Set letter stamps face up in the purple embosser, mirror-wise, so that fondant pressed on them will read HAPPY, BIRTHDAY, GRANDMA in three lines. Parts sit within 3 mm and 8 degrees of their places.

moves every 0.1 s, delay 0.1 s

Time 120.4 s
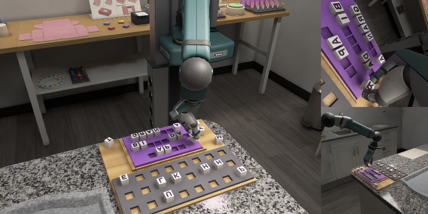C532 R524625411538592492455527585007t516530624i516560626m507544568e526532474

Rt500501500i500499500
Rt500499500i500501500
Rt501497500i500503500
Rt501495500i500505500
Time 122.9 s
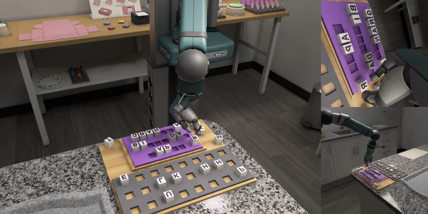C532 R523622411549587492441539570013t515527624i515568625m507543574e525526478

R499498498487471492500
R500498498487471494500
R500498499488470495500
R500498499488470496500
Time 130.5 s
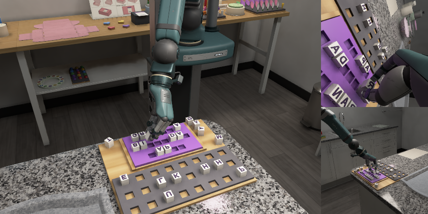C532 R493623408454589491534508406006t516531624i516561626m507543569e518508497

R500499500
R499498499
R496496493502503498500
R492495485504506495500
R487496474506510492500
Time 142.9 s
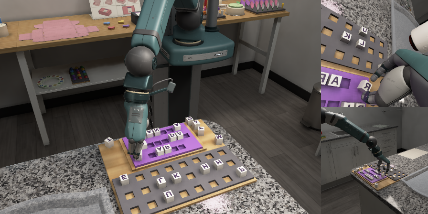C532 R484626394492597522489521403015t515525624i515568626m507543574e511523483

R500506500
R500502500t500505500i501493500
Rt500504500i501493500
Rt500502499i501495499
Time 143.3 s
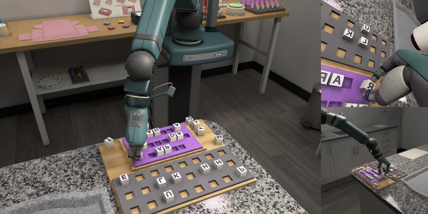C532 R484628394492597522489521403008t515529625i515562626m507543574e511524482

Rt500504499i501495498m500500498
R500499500m500500497
R500491500m500500497
R501482501500499501500m500500497
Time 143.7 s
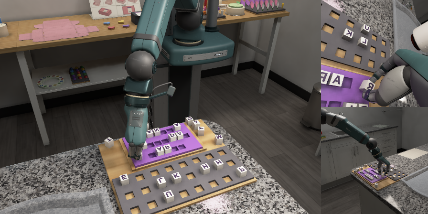C532 R484627394492597522489521403008t515529625i516561626m507543572e510524483

R504483506497495503500
R508490513494491506500
R513495521491485511500m500500498
R517496526488480515500
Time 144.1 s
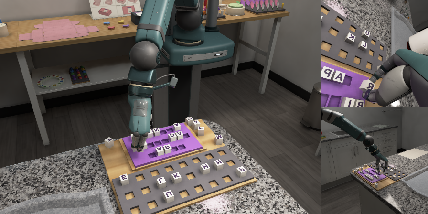C532 R486622397485598515496515401008t515529625i516561626m507543570e512518487

R520499529486479517500
R520503529487480518500
R516505524489484515500
R511505517492488512500
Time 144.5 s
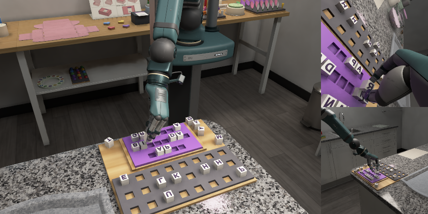C532 R493622407461591490524499403008t515529625i516561626m507543568e518508497

R506504509
R502502503499498502500
hold
R500500500
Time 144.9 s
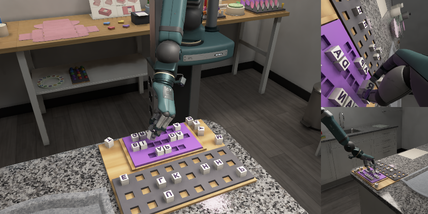C532 R495623410455587481531496405008t515529625i516561626m507543568e519507499

R500501500
R500506498502501498500t502504499i500497499
R499512497503503497500
R499513497502502497500
R499509499
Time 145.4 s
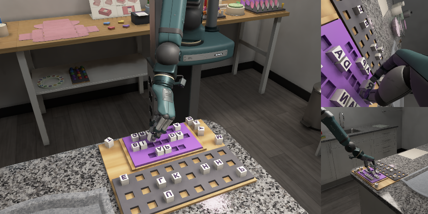C532 R495625410456588484530497405007t517530624i516561626m507543568e519508497

R500505501
R500505503501500500500
R500505500505501498500t499503499i500496499
R499504497509503496500
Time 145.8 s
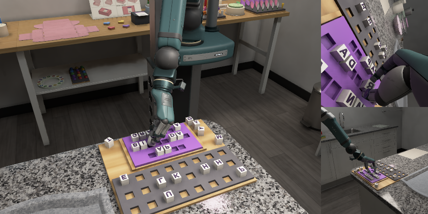C532 R494628410457589485529498404007t517530624i516561626m507543568e518509495

R497503495510503495500
R496502496509503496500
R496502496509502497500
R496502495509502497500
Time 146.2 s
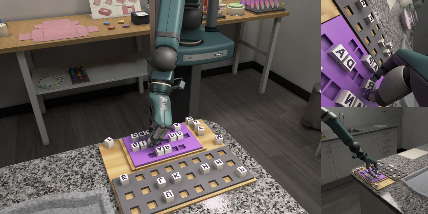C532 R494629409462592498525508404007t516530624i515561626m507543568e517511493

R497502496506501498500
hold
hold
R500500500500500500500i500497499
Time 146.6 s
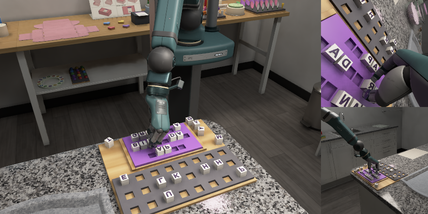C532 R493630408465593506524516404007t516529624i515561625m507543568e516513492

Rt500501500i500499500
Rt500499500i500501500
Rt500497500i500503500
Rt500495500i500505500
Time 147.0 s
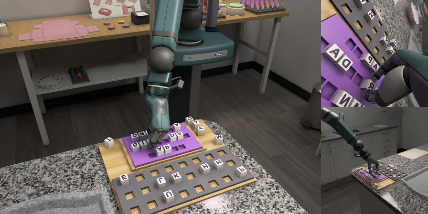C532 R493630408465593506524516404009t516528624i515561626m507543568e516513492

hold
Rt500499500
Rt500501500i499504500
hold
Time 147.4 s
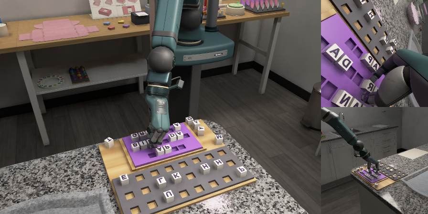C532 R493630408465593506524516404013t515525624i516564625m507543568e516513492

hold
Ri499505501
R500500499
R500498499
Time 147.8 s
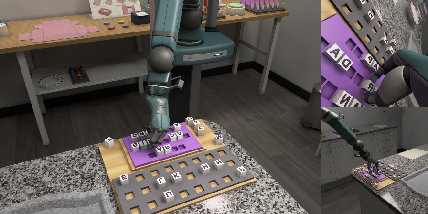C532 R493630408465593506524516404013t516526624i515564625m507543568e517513492

R500491500i499505501
R501484499i500504501
R510484495501499499500i500502500m500500502
R523488490501498498500i501499499
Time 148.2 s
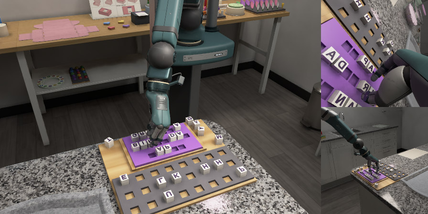C532 R493626408465593506524516404015t516526624i515569626m507543568e517511493

R539492483501497497500
R550493478501496496500m500500502
R556495475502496495500
R558498474502496495500m499500502
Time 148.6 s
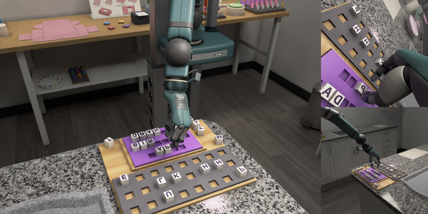C532 R510622400469595506530516406015t516526624i515568625m507543571e522511492

R559503474502496495500m499500502
R557507475502497496500m500500502
R548508480502498497500m500500502
R535508485501498497500
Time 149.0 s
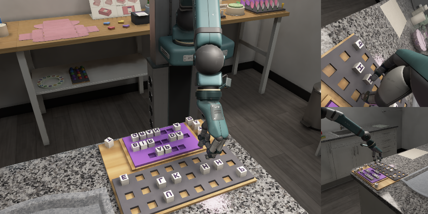C532 R532624390474596509535518408015t516526624i516568625m506543573e530517485

R520504493
R508502498
hold
R500500500500500500500
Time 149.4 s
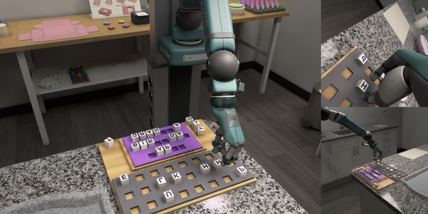C532 R539625387476597509536517409015t516526624i516568625m506543574e534521482

hold
hold
R500507500
R500514500500499501500
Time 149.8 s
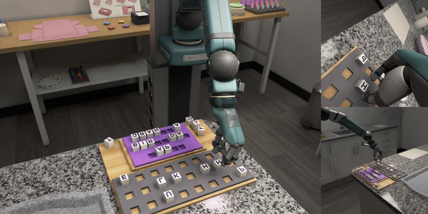C532 R539625387476597509536518409015t516526624i516568625m506543574e534521482

R500516500
R500512500
R500506500499500500500
hold
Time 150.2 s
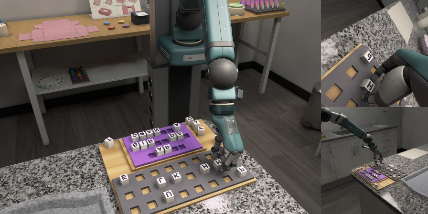C532 R539631387475596509537518409015t516526624i516568625m506543574e534523480

hold
Rt500505500i500496500
hold
hold
Rt500504500i500496500
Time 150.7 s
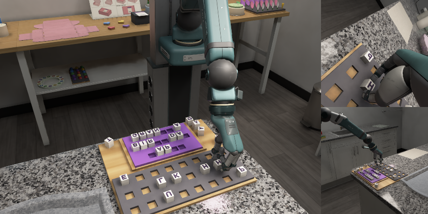C532 R539631387475597508537517409010t516529624i516566625m506543574e534524480

Ri500496500
Rt500502500i500496500
Rt500502499i500498499
Rt500504499i500497499m500500498
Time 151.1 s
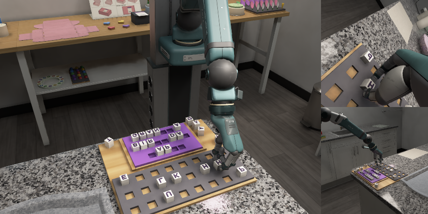C532 R539631387475597508537517409007t516531625i516563626m506543574e534524480

Rt500506499i500496499m500500497
R500495500t500505499m500500497
R500488500m500500497
R500480500
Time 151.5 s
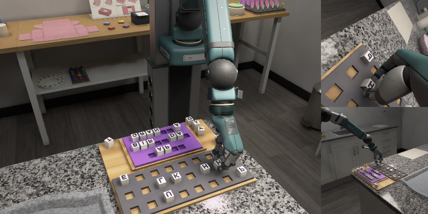C532 R539631387475597508537517409006t516532624i515563625m506543571e534523480

R499476501
R492481507498499501500
R483487515495499502500m500500498
R471491524492498504500
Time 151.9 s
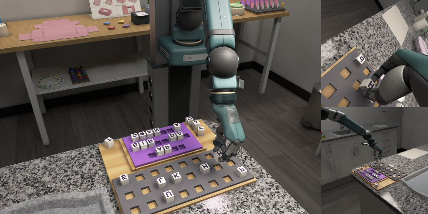C532 R538623388475596507538516409006t516532624i515563626m506543570e534519484

R463492531490498505500
R459495535489498507500
R458499535489499507500
R457504535490500508500
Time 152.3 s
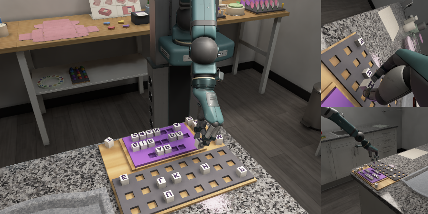C532 R525619399468595493539507408006t516532624i515563626m506543568e529509494

R458508534490500509500
R465509528492500508500
R474508520494501506500
R485505511
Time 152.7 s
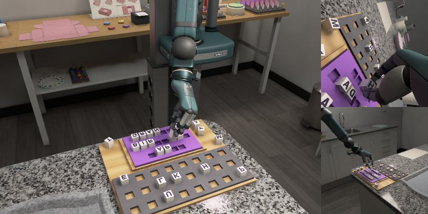C532 R509621412458588480539498408006t516532624i515563626m506543568e524504501

hold
hold
hold
hold
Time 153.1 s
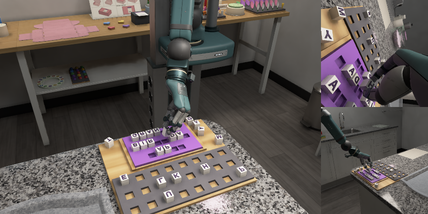C532 R505623415455587478539497408006t516532624i515563626m506543568e523504502

hold
R500508501496498503500
R501514502494496506500
R501514502495496505500
R501509501
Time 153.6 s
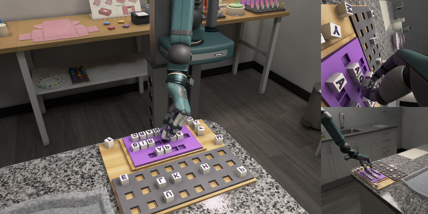C532 R505626415452583472542494409006t516532624i515563626m506543568e523506500

R500506501
R500505501
R500504500505501498500
R499503498509503496500
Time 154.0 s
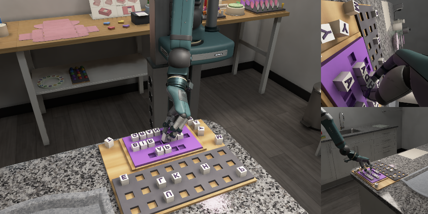C532 R505629415452583471543494410006t515532624i515563626m506543568e522507497

R498502496510503495500
R497502496509502497500
R496502495509502497500
R496502495509502497500
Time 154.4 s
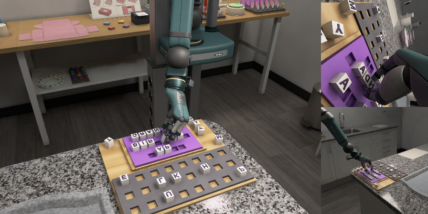C532 R505630414456588484539504408005t515533624i515563626m506543568e522508497

R497501497506502498500
hold
hold
R499499500500500500500
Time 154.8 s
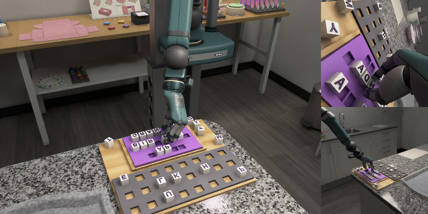C532 R504630413458590492538509408005t515533624i515563626m506543568e522508496

R499500499
hold
Rt500502499i501496499
Rt500501500i500499500
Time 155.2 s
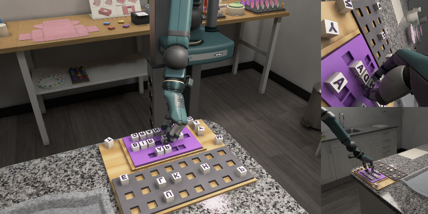C532 R504630413458590492538509408005t515533624i515563626m506543568e522508496

Rt500499500i500501500
Rt500497500i499504500
Rt500495500i500505500
Rt500496500
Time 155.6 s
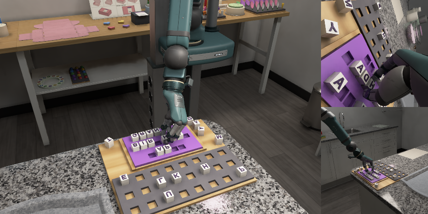C532 R504630413458590492538509408009t515530624i515565626m506543568e521508496

Rt500497500i500502500m500500502
Rm500499503
Rt500499500m500499504
Rt500499500
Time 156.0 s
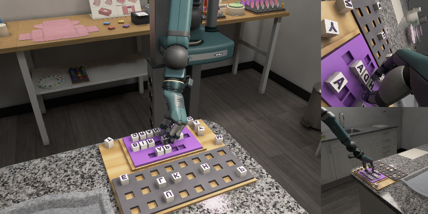C532 R504630413458590492538509408014t515527624i515568626m506543570e521508496

Rm500500502
R500499500m500501502
R500497500
R500491500
R502485500m500501501
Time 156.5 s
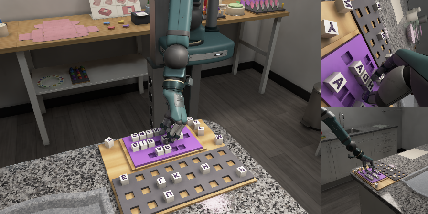C532 R504629413458590492538509408014t515526624i515568626m506543573e522508496

R509485500501502497500
R520489500503505493500
R532491500505508489500
R542492500506510486500
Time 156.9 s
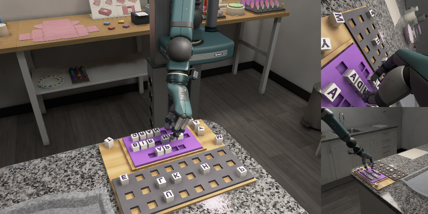C532 R509624413463593496534509407015t515526624i515568626m506544574e523506499

R547494500507511486500
R549497499508512486500
R550502499509513487500
R548506500508512488500
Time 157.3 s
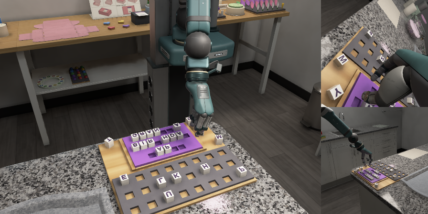C532 R528622414483598510521514403015t515526624i515568626m506544574e529505500

R540507500507510491500
R530507500505508493500
R517504500
hold
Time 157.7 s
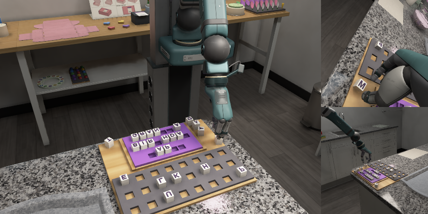C532 R543625414496598520510520403015t515526624i515568626m506544574e534507496

R502500500500500500500
hold
R500501500
R500507501500498501500
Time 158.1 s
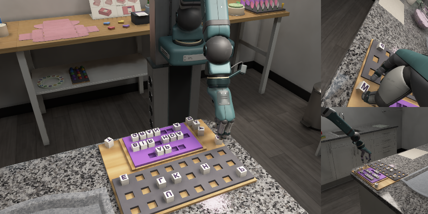C532 R544625414497598520510521403015t515526624i515568626m506544574e534508496

R500514501500497501500
R501516500
R501513499t500504500i500494500
R500507500
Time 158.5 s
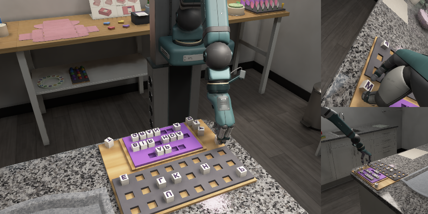C532 R544630414495598520512521403015t515526624i515568626m506544574e535510494

Rt500504500i500494500
Rt500504500i501493500
Rt500504500i500495500
Rt500502499i500496498
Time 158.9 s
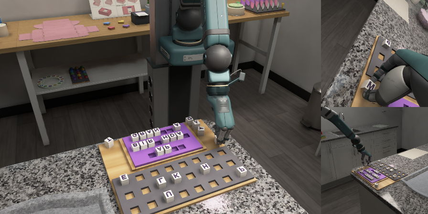C532 R544631414495598520512521403008t515530625i515562626m506544574e535511493

R500499500t501503499i501496498m500500497
R500494500
R500488500m500500497
R500480500t500504499i500497499m500500497
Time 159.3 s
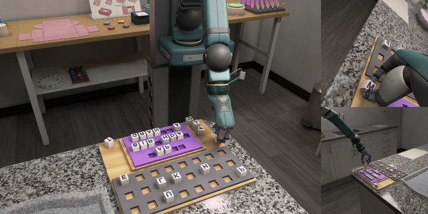C532 R544630414495598520512521403008t515529624i516561625m507544571e535510493

R498477500500499501500
R491481498500495503500
R482489495500491506500
R470496492500486509500
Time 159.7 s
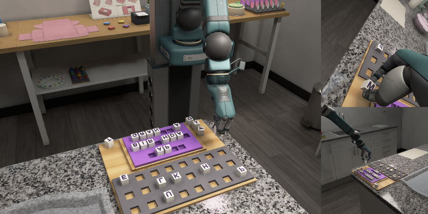C532 R542622414492598520516521403008t515530624i515561625m507544569e534507497

R462500490500483511500
R464503491500484511500
R472505493501487508500
R485504496500493505500
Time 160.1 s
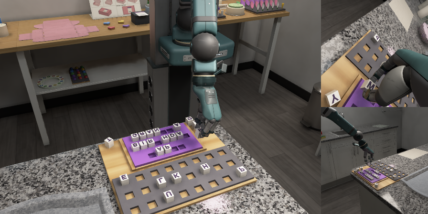C532 R528622410474595516533524409008t515530624i515562625m507544569e530508495

R494502499
hold
hold
R499507500502500500500
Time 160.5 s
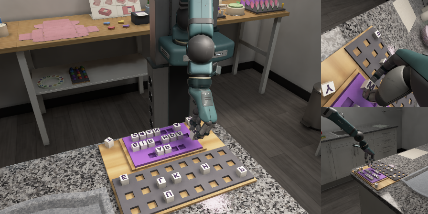C532 R525623410471595515536525410008t515530624i515562625m507544569e529509494

R500514500503500500500
R500514499
R500508499t500502499i500497499m500500499
Rt500501500i500499500m500500499
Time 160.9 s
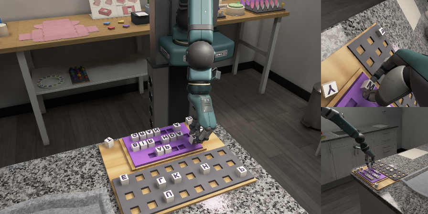C532 R525627409471594517536528411008t515530624i515562625m507544569e529511492

Rt500499500i500501500m500500501
Rt500497500i500503500m500500501
Rt500495500i500505500
Rt500494500i500507500m500500502
